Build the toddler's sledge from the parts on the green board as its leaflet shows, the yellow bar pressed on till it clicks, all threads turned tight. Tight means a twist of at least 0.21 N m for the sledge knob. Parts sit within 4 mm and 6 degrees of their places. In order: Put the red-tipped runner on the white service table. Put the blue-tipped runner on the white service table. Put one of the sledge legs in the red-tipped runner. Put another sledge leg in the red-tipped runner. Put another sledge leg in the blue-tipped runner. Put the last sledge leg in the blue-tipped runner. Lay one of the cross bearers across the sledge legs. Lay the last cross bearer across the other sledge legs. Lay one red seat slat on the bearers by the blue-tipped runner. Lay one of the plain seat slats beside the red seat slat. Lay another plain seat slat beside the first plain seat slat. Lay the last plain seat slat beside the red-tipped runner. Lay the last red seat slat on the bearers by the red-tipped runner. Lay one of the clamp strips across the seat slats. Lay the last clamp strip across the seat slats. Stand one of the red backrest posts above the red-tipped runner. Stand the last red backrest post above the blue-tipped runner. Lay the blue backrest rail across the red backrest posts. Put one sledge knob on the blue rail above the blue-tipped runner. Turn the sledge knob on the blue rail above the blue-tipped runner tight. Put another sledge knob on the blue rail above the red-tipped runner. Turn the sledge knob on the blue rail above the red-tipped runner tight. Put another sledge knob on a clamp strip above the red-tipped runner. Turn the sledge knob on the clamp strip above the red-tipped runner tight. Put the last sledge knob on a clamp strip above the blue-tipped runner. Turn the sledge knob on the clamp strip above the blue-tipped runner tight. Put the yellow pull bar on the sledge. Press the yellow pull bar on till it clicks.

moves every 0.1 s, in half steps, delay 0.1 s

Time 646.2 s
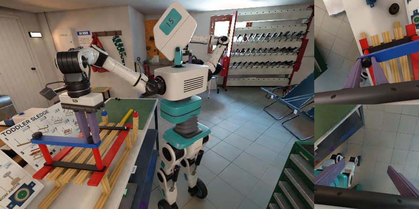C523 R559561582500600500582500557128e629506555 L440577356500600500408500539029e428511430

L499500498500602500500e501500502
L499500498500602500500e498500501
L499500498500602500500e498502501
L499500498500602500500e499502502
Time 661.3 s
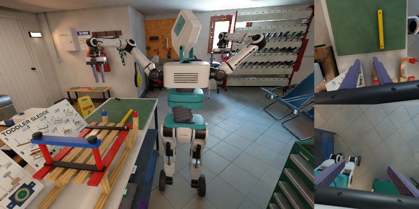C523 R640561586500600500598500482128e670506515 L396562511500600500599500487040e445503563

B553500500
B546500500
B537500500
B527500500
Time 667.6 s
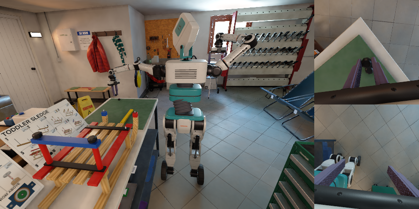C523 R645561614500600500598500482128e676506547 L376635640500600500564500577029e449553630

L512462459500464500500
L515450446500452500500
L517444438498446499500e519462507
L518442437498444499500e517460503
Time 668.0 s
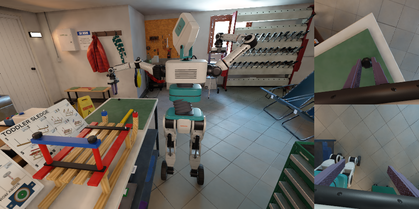C523 R645561614500600500598500482128e676506547 L378628632499600501544500590029e453548632

L519442435498442499500
L519442435498442499500
L518442437500444500500
L518444437501444498500
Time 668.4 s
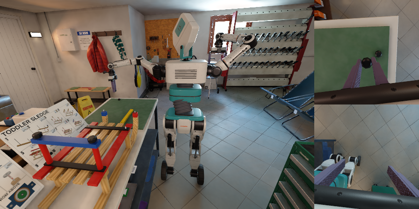C523 R645561614500600500598500482128e675506547 L382615618499600500500500600029e456540632

L519446435499442497500
L518452434498442499500
L518460437498444499500e494484490
L518470437499444497500
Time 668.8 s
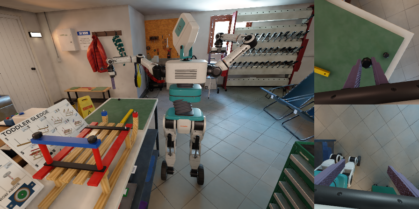C523 R645561614500600500598500482128e675506546 L386603603499600500457499590029e456537631

L518478434500442500500
L518488434500442500500
L518494437500444500500
L518498437498444499500
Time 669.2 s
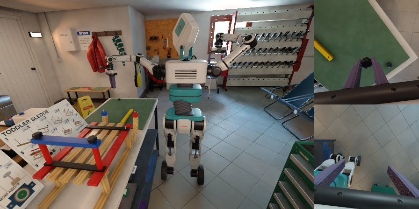C523 R645561614500600500598500482128e675507546 L390598589499600500422499562029e454535629

L518500437498444499500
L518502434500444500500
L518502434500442500500
L518500437500442500500
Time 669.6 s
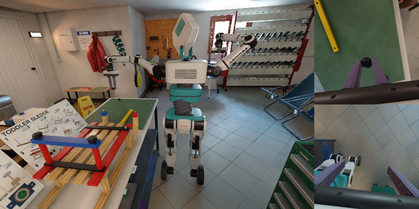C523 R645561614500600500598500482128e675507546 L394597574499600500403499523029e449538626

L518500437498444499500
L519500435498444499500
L518500437500444500500e471504467
L518500437500444500500
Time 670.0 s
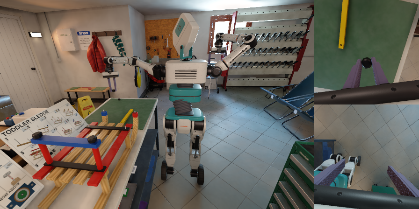C523 R645561614500600500598500482128e675507546 L398597560500600500402500478029e443540620

L518500434500442500500
L518500434500442500500
L518500437500444500500
L518500437498444499500
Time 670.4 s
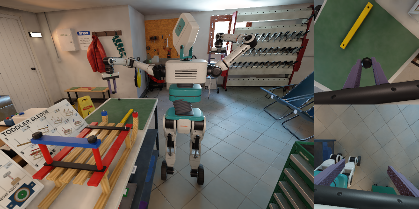C523 R645561614500600500598500482128e676506546 L402597545500600500422500438029e435542611

L518500437498444499500
L517500436499444502500
L518500437499444502500
L515500446500452500500
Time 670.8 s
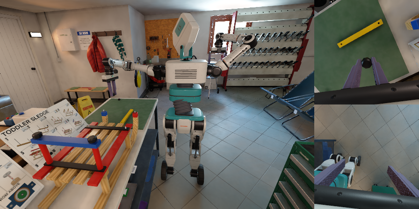C523 R645561614500600500598500482128e676506546 L406597531500600500456500410029e429547600

L511500460500464500500
L506500478500480500500
hold
L500500500
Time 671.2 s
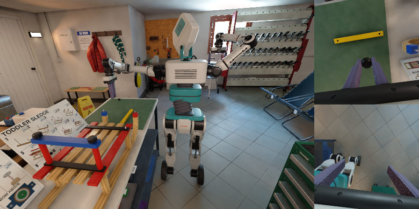C523 R645561614500600500598500482128e676506546 L409597522500600500483500402029e425551592

hold
hold
B500500507
B500500518
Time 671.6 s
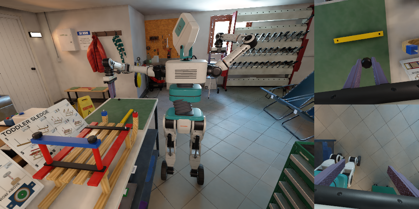C523 R645561614500600500598500482128e675506546 L409597522500600500483500402029e425551592

B500500531
L499500497 B500500542
R499500502 B500500552
L501502498 B500500561
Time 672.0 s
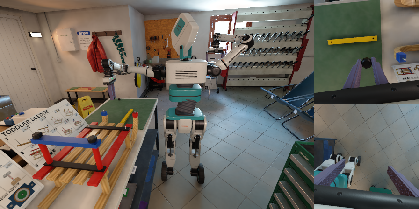C523 R639561622500600500600500491128e675506557 L412597509500600500491500400029e422552580

B500500568
L501500498 B500500572
B500500573
B500500573
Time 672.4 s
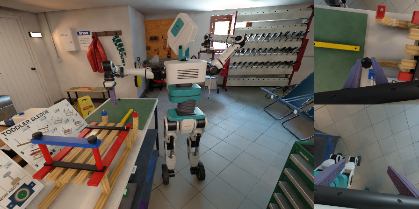C523 R622561637500600500599500512128e671506581 L423598479500600500512500401029e418552551

R498500501 B500500571
B500500566
R500500500 B500500559
R502500499 B500500551
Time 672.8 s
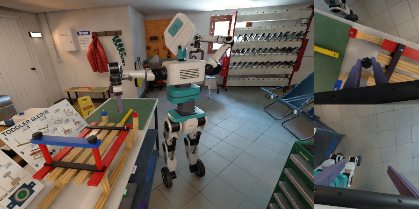C523 R601561649500600500594500533128e660506605 L442597452500600500533500406029e421552520

L498500501 B500500540
B500500529
B500500516
R502500499 L499500503
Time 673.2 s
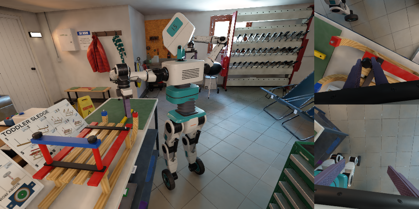C523 R587561654500600500589500545128e652506618 L455598438500600500545500411029e426552503

hold
hold
hold
L491508478
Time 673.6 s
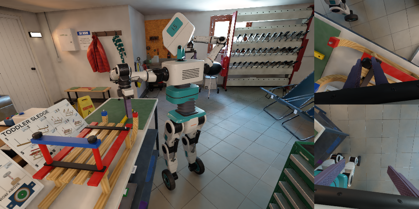C523 R587561654500600500589500546128e652506619 L456598437500600500546500411029e426551503

L484514457
L485518454
L487518462
L489516474498498501500
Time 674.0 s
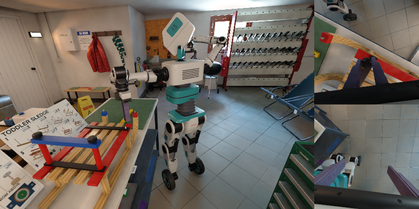C523 R587561654500600500589500546128e652506619 L453601429500600501546500411029e429555496

L493514483
L495516489
L499516492
L498510496
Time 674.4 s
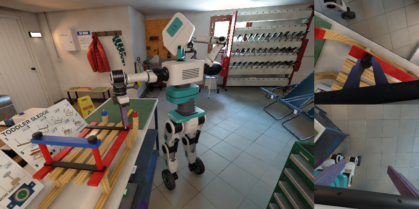C523 R587561654500600500589500546128e652506619 L451604425500600500547500412029e429556495

hold
hold
hold
L500502500
L500506500
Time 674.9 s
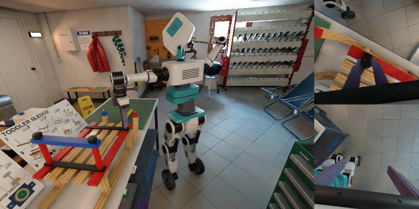C523 R587561654500600500589500546128e652506619 L451605425500600500547500412029e429556495

L500508500
L500508500
L500510500
L500510500
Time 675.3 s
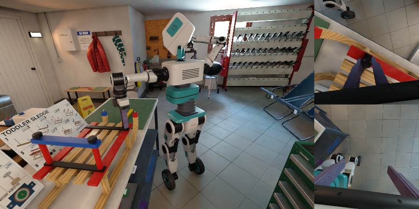C523 R587561654500600500589500546128e652506619 L451607425500600500547500412029e429556495

L500510500
L500508500
L500506500
hold
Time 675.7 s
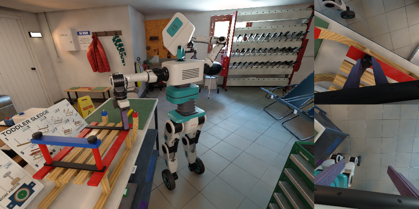C523 R587561654500600500589500546128e652506619 L451608425500600500547500412029e429556496

hold
L500506500500516500500
L500504500500536500500
L500504500500564500500
L500504500500588500500
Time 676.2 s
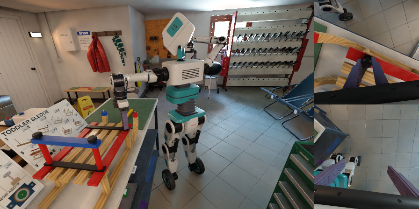C523 R587561654500600500589500546128e652506619 L451608425500600500535500406029e429556496

L500504500500600500500
L500504500500602500500
L500504500500602500500
L500504500500604500500
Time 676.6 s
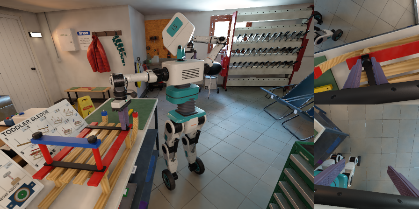C523 R587561654500600500589500546128e652506619 L451608425500600500464500407029e429556496

L501504502500604500500
L501504502502602499500
L501504502502602499500
L501504502500602500500
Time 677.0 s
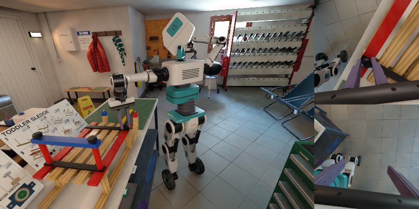C523 R587561654500600500589500546128e652506619 L451608425500600500409500459029e429556495

L501504502500602500500
L501504502502604499500
L503504503502604499500
L503504503500602500500
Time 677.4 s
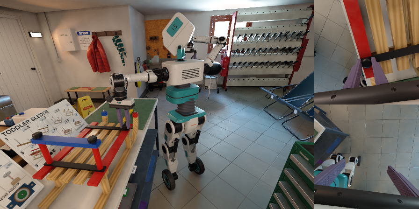C523 R587561654500600500589500546128e652506619 L451608425500600500411500545029e429556495

L503504503499602498500
L503504501500602500500
L503504501500602500500
L504504500499602498500
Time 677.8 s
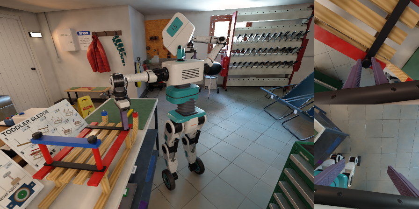C523 R587561654500600500589500546128e652506619 L451609425499600500459500591029e429556495

L504504500499602498500
L504504500499602498500
L504504500499602498500
L504504498500596500500
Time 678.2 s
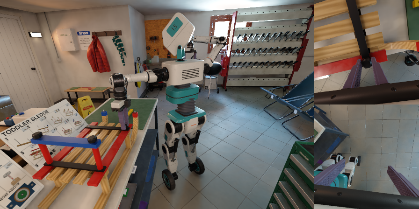C523 R587561654500600500589500546128e652506619 L451609425500600500535500594029e429556495

L504504498500560500500
hold
hold
hold
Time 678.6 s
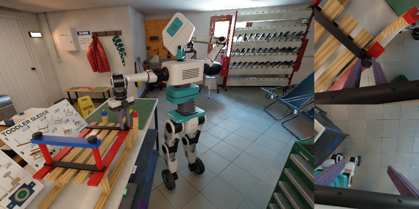C523 R587561654500600500589500546128e652506619 L451609425500600501573500568029e429556495

L500500500
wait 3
L500500500500500500510
L500500500500500500509
hold
hold
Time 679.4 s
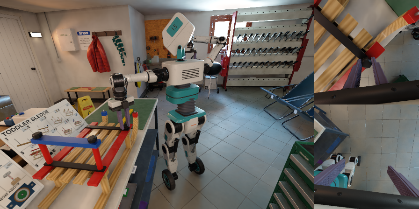C523 R587561654500600500589500546128e652506619 L451609425500600501573500568029e429556495

hold
hold
L502502499500484500500
L502502499500440500500
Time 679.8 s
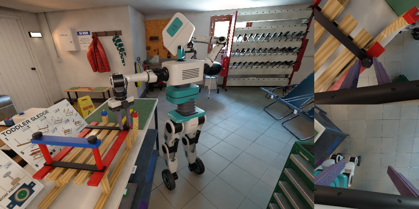C523 R587561654500600500589500546128e652506619 L451609425500600500572500570038e429556495

L502504499500404500500
L502502499500392500500
L500500500500390500500
L500500500499390498500
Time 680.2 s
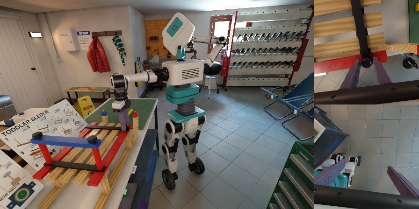C523 R587561654500600500589500546128e652506619 L451609425500600500509500600038e429556495

L500500500499392498500
L500500500500392500500
L502500499501390502500
L502500499500390500500
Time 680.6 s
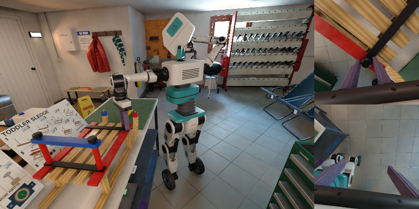C523 R587561654500600500589500546128e652506619 L451609425500600500431500573038e429556496

L500500500500390500500
L498500501500390500500
L500500500500392500500
L500500500500392500500
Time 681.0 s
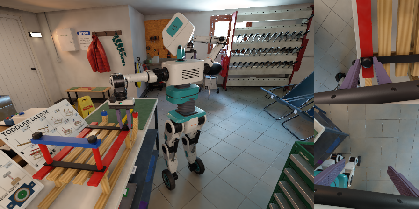C523 R587561654500600500589500546128e652506619 L451609425500600500400500497038e429556496

L500500500501390502500
L500500500501390502500
L500500500500390500500
L500500500500390500500
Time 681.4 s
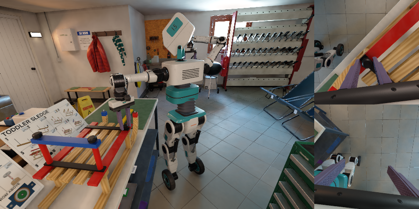C523 R587561654500600500589500546128e652506619 L451609425500600500436500423038e429556495

L500500500500392500500
L500500500500392500500
L500500500500390500500
L500500500500390500500
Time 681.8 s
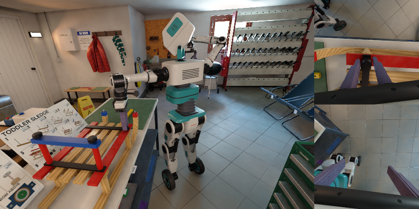C523 R587561654500600500589500546128e652506619 L451609425500600500526500403038e429556495

L500500500500390500500
L500500500500390500500
L500500500500392500500
L502500499500392500500
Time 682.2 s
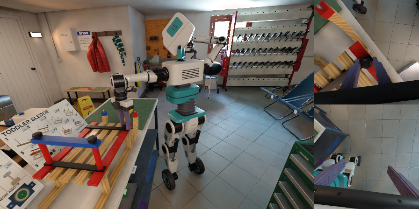C523 R587561654500600500589500546128e652506619 L451609425500600500584500446038e429556495

L502500499500408500484
L500500500500450500500
hold
hold
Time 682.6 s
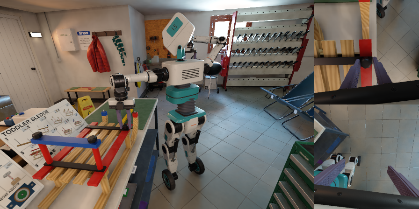C523 R587561654500600500589500546128e652506619 L452609425500600500600500496038e429556495

hold
hold
hold
L502500499499500498492
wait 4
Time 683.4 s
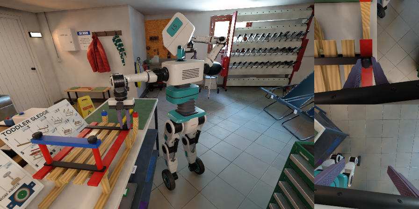C523 R587561654500600500589500546128e652506619 L451609425500600500600500496029e429556495

L504500498
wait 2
L504500498499544498500
L504500498499586498500
L504500498500600500500
L504500498500604500500
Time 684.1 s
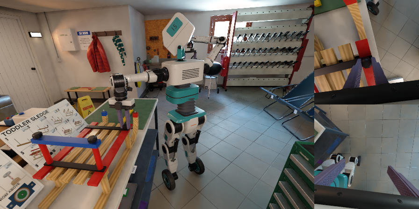C523 R587561654500600500589500546128e652506619 L451609425500600500594500465029e429556495

L504500498497604499500
L504500498498602501500
L504500498500602500500
L504500498497604499500
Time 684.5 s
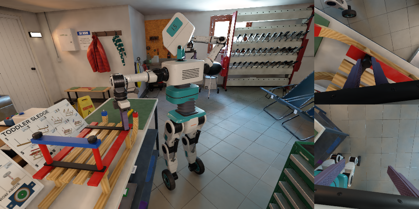C523 R587561654500600500589500546128e652506619 L451609425500600501541501409029e429556495

L504500498498604501500
L504500498500602500500
L504500498498602501500
L504500498498604501500
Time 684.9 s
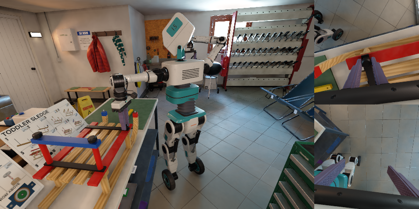C523 R586561654500600500589500546128e652506619 L451609425500600501465501406029e429556495

L504500500498604501500
L504500500498602501500
L504500500500602500500
L504500500500604500500
